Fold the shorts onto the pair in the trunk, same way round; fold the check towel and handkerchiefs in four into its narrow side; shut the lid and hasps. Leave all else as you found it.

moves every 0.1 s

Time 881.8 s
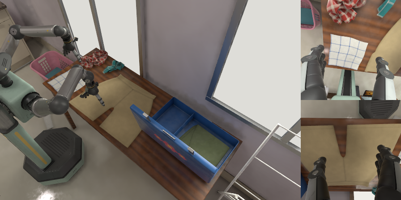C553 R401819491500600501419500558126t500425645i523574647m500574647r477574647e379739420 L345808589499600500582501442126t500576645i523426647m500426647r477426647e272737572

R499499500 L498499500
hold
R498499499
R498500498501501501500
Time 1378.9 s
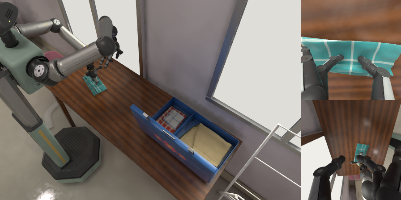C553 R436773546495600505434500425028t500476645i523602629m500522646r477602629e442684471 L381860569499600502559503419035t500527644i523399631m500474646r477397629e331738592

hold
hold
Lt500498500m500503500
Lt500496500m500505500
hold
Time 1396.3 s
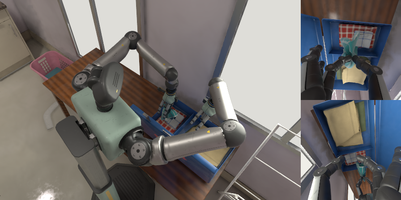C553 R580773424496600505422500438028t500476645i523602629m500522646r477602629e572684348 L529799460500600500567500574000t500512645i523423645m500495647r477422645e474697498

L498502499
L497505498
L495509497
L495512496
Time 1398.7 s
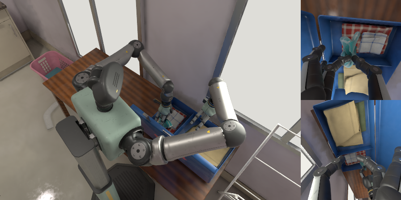C553 R580773424496600505422500438028t500476645i523602629m500522646r477602629e572684348 L523820454500600500568500574000t500511645i523428648m500494647r477428647e477711498

Li500508503r500508503
Li500508503r500508503
Li500509502m500504498r500509502
Li500509502r500509502
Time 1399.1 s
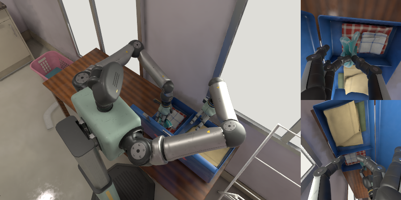C553 R580773424496600505422500438028t500476645i523602629m500522646r477602629e572684348 L523820454500600500567500574000t500511645i523437651m500493646r477437650e477711498

Li500509502r500509502
Li500509502r500509502
Li500509501r500509501
Li500509501r500509501
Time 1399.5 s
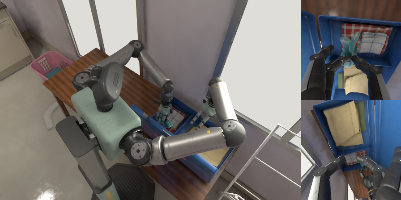C553 R580773424496600505422500438028t500476645i523602629m500522646r477602629e572684348 L523820454500600500567500574000t500511645i523449653m500493646r477448653e477711498

Li500509501r500509501
Li500509501r500509501
Li500497499r500497499
Li500509500r500509500
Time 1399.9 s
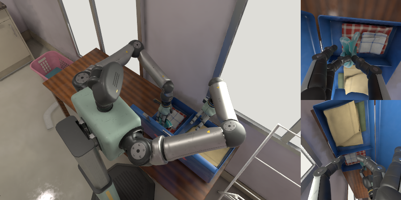C553 R580773424496600505422500438028t500476645i523602629m500522646r477602629e572684348 L523820454500600500568500574000t500511645i523455653m500493646r477454653e477711498

Li500509500r500509500
Li500509500r500509500
Li500509500r500509500
Li500509499r500509499
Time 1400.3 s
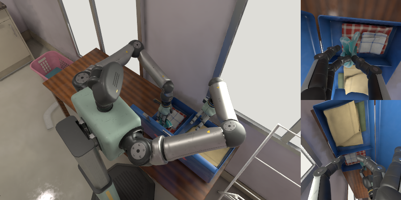C553 R580773424496600505422500438028t500476645i523602629m500522646r477602629e572684348 L523820454500600500568500574000t500511645i523466653m500493646r477465653e477711498

Li500509499r500509499
Li500509499r500509499
Li500508499r500508499
Li500508498r500508499
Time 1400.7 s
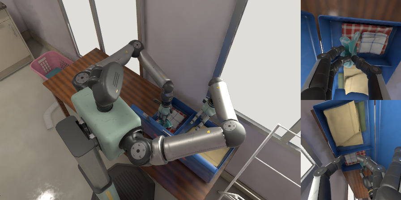C553 R580773424496600505422500438028t500476645i523602629m500522646r477602629e572684348 L523820454500600500568500574000t500511645i523476652m500493646r477476652e477711498

Li500508498r500508498
Li500508498m500504498r500508498
Li500508498r500508498
Li500508498r500508498
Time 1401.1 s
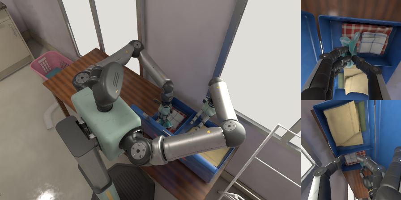C553 R580773424496600505422500438028t500476645i523602629m500522646r477602629e572684348 L523820454500600500568500574000t500511645i523486650m500494646r477485650e477711498

Li500506498r500508498
Li500505498r500506498
Lr500504498
Li500503498
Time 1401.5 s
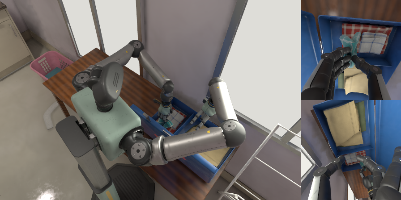C553 R580773424496600505422500438028t500476645i523602629m500522646r477602629e572684348 L523820454500600500568500574000t500511645i523491648m500493646r477491648e477711498

Lr500502498
Li500502498r500502498
Li500502499
hold
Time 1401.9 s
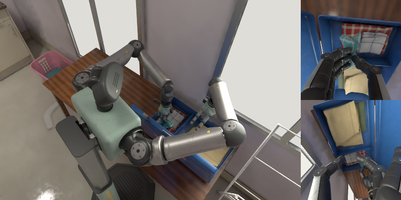C553 R580773424496600505422500438028t500476645i523602629m500522646r477602629e572684348 L523820454500600500568500574000t500511645i523493646m500493646r477494645e477711498

hold
hold
hold
hold
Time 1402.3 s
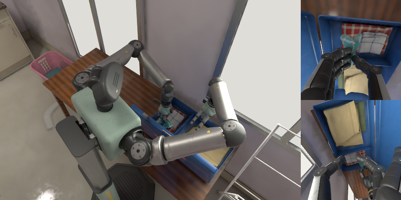C553 R580773424496600505422500438028t500476645i523602629m500522646r477602629e572684348 L523820454500600500568500574000t500511645i523494646m500493646r477494645e477711498

hold
hold
hold
L497500498
L495500496
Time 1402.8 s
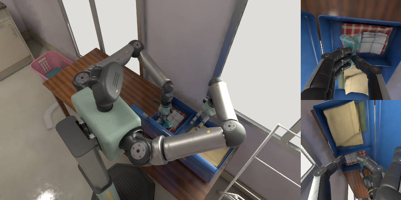C553 R580773424496600505422500438028t500476645i523602629m500522646r477602629e572684348 L523821453500600500567500574000t500511645i523494646m500493646r477494645e477712498

L493499494
L492499493
L490500492e501499499
L489501490e502500498
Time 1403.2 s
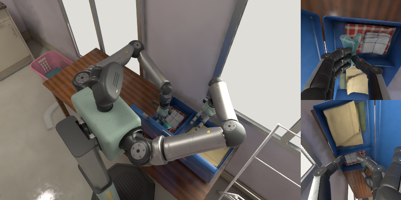C553 R580773424496600505422500438028t500476645i523602629m500522646r477602629e572684348 L521821451500600500568500574000t500511645i523494646m500493646r477494645e478712498

L489501489e502502498
L489501490e502503498
L489502491
L490503492499500500500
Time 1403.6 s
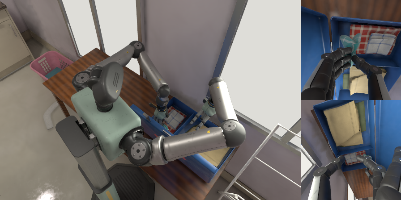C553 R580773424496600505422500438028t500476645i523602629m500522646r477602629e572684348 L516822446500600500567500574000t500511645i523494646m500493646r477494645e478712497

L492504493
L494504495
L495504496
L497504498
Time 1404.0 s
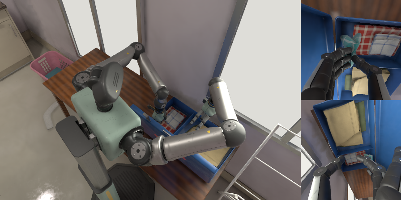C553 R580773424496600505422500438028t500476645i523602629m500522646r477602629e572684348 L513824444500600500568500574000t500511645i523494646m500493646r477494645e479714497

L499507500
L500509502
L501510503
L502512503
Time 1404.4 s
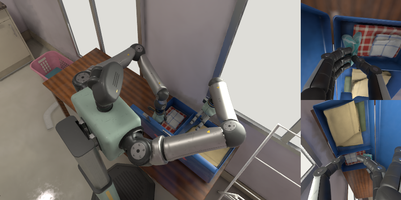C553 R580773424496600505422500438028t500476645i523602629m500522646r477602629e572684348 L514828444500600500568500574000t500511645i523494646m500493646r477494645e479717497

L502512504
L502511505
L503511505
L503510505
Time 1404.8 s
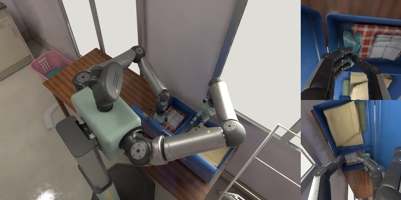C553 R580773424496600505422500438028t500476645i523602629m500522646r477602629e572684348 L516833446500600499568500574000t500511645i523494646m500493646r477494645e479721496

L504508505
L504508506
L505508506
L505508507
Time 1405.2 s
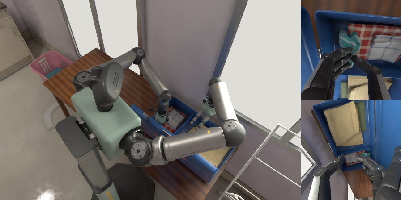C553 R580773424496600505422500438028t500476645i523602629m500522646r477602629e572684348 L518837449500600499568500574000t500511645i523494646m500493646r477494645e479723496

L505508507
L505508507
L504508507
L504508507
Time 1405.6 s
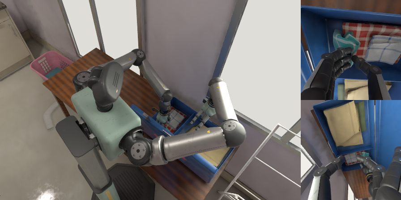C553 R580773424496600505422500438028t500476645i523602629m500522646r477602629e572684348 L521841452500600499568500574000t500511645i523494646m500493646r477494645e479726496

L505507506
L505507506e505502495
L505507507e505502495
L505507507e502505497
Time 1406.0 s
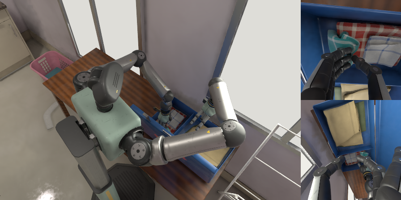C553 R580773424496600505422500438028t500476645i523602629m500522646r477602629e572684348 L523844454500600500568500574000t500511645i523494646m500493646r477494645e480727494

L505507507
L505507507
L505507508
L505507508
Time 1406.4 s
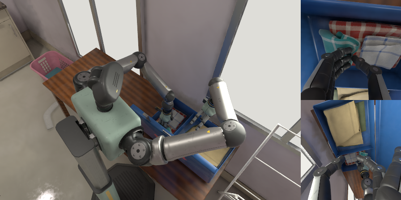C553 R580773424496600505422500438028t500476645i523602629m500522646r477602629e572684348 L526848458500600499568500574000t500511645i523494646m500493646r477494645e481729493

L505506507
L505506507
L505505507
L504504506
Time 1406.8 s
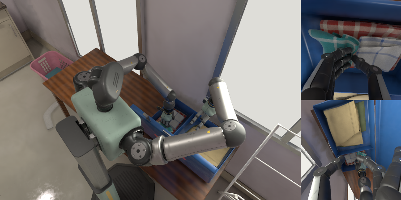C553 R580773424496600505422500438028t500476645i523602629m500522646r477602629e572684348 L529851461500600499568501574000t500511645i523494646m500493646r477494645e481731492

L503503505501500500500
L503503504
L502502502
L500501502
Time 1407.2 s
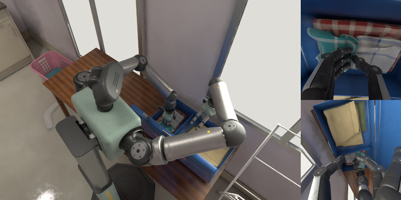C553 R580773424496600505422500438028t500476645i523602629m500522646r477602629e572684348 L531853463500600500568500574000t500511645i523494646m500493646r477494645e482732491

hold
hold
hold
R498500501t500496500m500505500 L498497499
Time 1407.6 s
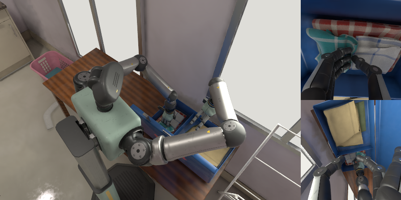C553 R580773424496600505422500438028t500476645i523602629m500522646r477602629e572684348 L531853463500600500568500574000t500511645i523494646m500493646r477494645e482732491

R497502501501500501500t500492500m500508500 L497495498
R495503502502499502500t500492500 L496492498
R494504503502499502500 L496490497
R494506504503499502500 L495487495
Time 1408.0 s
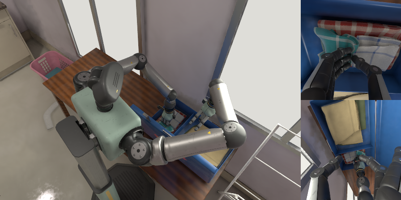C553 R578775425493599508422500437043t500469645i523602629m500529646r477602629e573686348 L530850462500600500568500574000t500511645i523494646m500493646r477494645e481730492

R493507504504499503500 L494485495
R492508505504498504500 L494482495
R491510506504498504500 L495480496499500500500
R491510506505498504500 L497479498
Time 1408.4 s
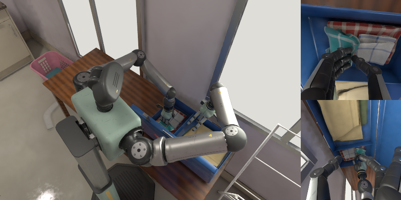C553 R575779427487598514424499435044t500468645i523602629m500530646r477602629e574690346 L528842460500600499568500574000t500511645i523494646m500493646r477494645e480726495

R491510507505498504500 L498479500499500499500
R491510506505498505500 L499478501498500498500
R491510506505499505500 L500478501497500498500
R491510507505499504500 L500478502498500498500e494486507
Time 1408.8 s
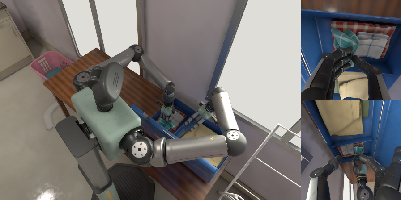C553 R572784430480596521426499433044t500468645i523602629m500530646r477602629e576695344 L529832460503600497568500574000t500511645i523494646m500493646r477494645e477720499

R491510507505498504500 L501478501498500497500e493486508
R491510506505498504500 L501478502498500497500e492486507
R491510505505498504500 L501479503498500498500
R491509506505498505500 L501478503497500498500
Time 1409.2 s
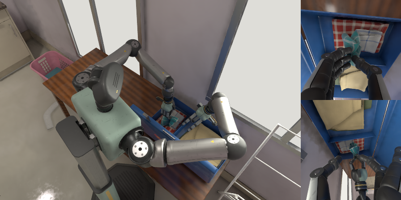C553 R569789433473592527428499431044t500468645i523602629m500530646r477602629e577700342 L530823461507600494568500574000t500511645i523494646m500493646r477494645e473713502

R491510506505498505500 L501478503497500498500
R491510507505498504500 L502479503498500497500
R491510507505499504500 L502479504498500497500
R491510506505499504500 L502478504497500498500
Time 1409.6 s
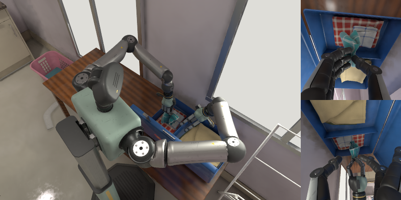C553 R565794437466588533430499429044t500468645i523602629m500530646r477602629e578705342 L531814462511599490567500574000t500511645i523494646m500493646r477494645e468709505

R492510506505498504500 L502480504497500498500
R492509505504498504500 L503482504498500497500
R493508505503499504500e501506505 L502484503498500498500
R494506504503499503500 L501486503499500498500
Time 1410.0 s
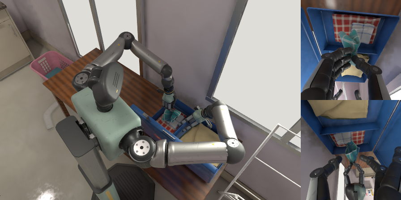C553 R563798439460584536432499427044t500468645i523602629m500530646r477602629e578709342 L533806464514598487567500574000t500511645i523494646m500493646r477494645e464705508

R495505503503499502500 L501488503499500498500
R495504502 L501491502
R497502501502500501500 L501494501
R498500501
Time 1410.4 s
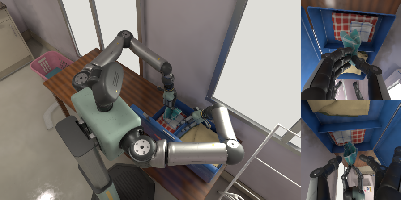C553 R561799440458582539432500426044t500468645i523602629m500530646r477602629e578711342 L534803465515598486567500574000t500511645i523494646m500493646r477494645e463703509

hold
L498499500
hold
hold
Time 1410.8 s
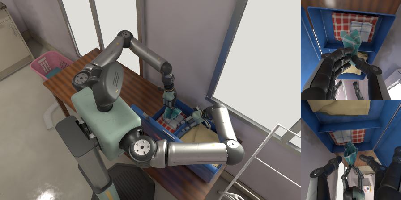C553 R561799440458582539432500426044t500468645i523602629m500530646r477602629e578711342 L534803465515598486567500574000t500511645i523494646m500493646r477494645e463703509

hold
hold
hold
hold
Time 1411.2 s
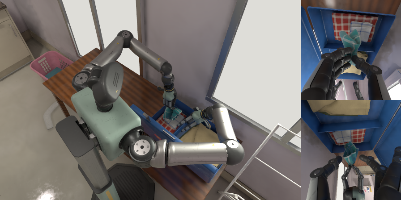C553 R561799440458582539432500426044t500468645i523602629m500530646r477602629e578711342 L534803465515598486567500574000t500511645i523494646m500493646r477494645e463703509

hold
hold
hold
hold
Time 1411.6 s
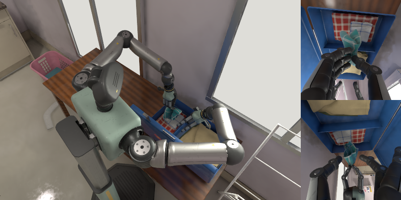C553 R561799440458582539432500426044t500468645i523602629m500530646r477602629e578711342 L534803465515598486567500574000t500511645i523494646m500493646r477494645e463703509

hold
hold
hold
R497496501t500496500m500504500 L499497500499500499500
R496493502t500493500m500508500 L499494500
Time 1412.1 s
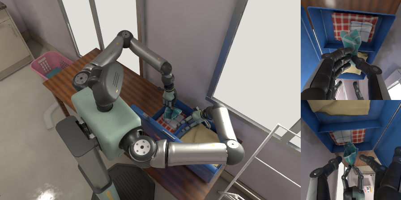C553 R561799440458582539432500426045t500468645i523602629m500530646r477602629e578711342 L534803465516598485567500574000t500511645i523494646m500493646r477494645e462703509

R496490504t500493500 L498491500499500498500
R495488505 L498489500498500498500
R493486507500500501500 L498487500498500498500
R492485508501500501500 L498484501498500497500
